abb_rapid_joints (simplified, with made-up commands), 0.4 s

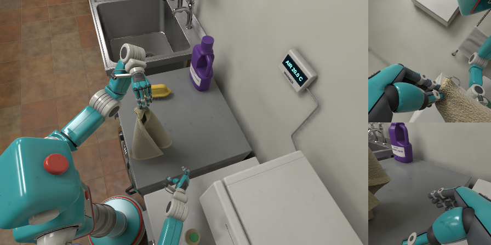R joints 84 41 -93 95 98 -23 45, 401 6 123, -21 74 -64, 96 28 0, 61, tips 10 -5 82, 14 67 83, 2 67 83, -8 67 81, -18 66 69. L joints 93 34 -11 59 122 -107 -34, 336 161 399, -3 -69 -72, 3 72 -69, 0, tips 11 -26 83, 15 -35 83, 4 -33 84, -8 -28 80, -17 -30 72. Torso joints 370. Camera 301 -180 906, 23 43 -87, 94 -34 8
T_ROB_R: MoveAbsJ [84.3,41.0,-92.6,94.6,97.5,-22.9,44.9], v10, fine, tool0;
T_ROB_R: g_MoveTo 61.5;
T_ROB_R: Set_thumb [10.0,-4.6,82.2];
T_ROB_R: Set_index [13.9,66.8,82.7];
T_ROB_R: Set_middle [2.4,66.7,82.9];
T_ROB_R: Set_ring [-8.4,67.0,80.7];
T_ROB_R: Set_little [-18.5,65.5,69.3];
T_ROB_L: MoveAbsJ [93.1,34.4,-11.5,59.0,121.9,-107.5,-34.1], v10, fine, tool0;
T_ROB_L: g_MoveTo 0.0;
T_ROB_L: Set_thumb [10.7,-25.7,83.1];
T_ROB_L: Set_index [14.8,-34.7,83.3];
T_ROB_L: Set_middle [4.0,-33.3,84.2];
T_ROB_L: Set_ring [-8.5,-28.0,80.3];
T_ROB_L: Set_little [-17.5,-29.8,72.1];
Set_torso [369.8];

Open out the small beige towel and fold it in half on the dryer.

T_ROB_R: Set_thumb [10.1,-4.6,82.2];
T_ROB_R: Set_middle [2.4,66.9,82.9];
T_ROB_R: Set_ring [-8.3,67.1,80.7];
T_ROB_R: Set_little [-18.7,66.5,68.8];
T_ROB_L: Set_thumb [13.2,-53.6,68.0];
T_ROB_L: Set_index [12.5,-20.3,76.3];
T_ROB_L: Set_middle [3.1,-23.2,78.4];
T_ROB_L: Set_ring [-8.4,-27.9,80.2];
T_ROB_L: Set_little [-17.5,-29.6,72.1];
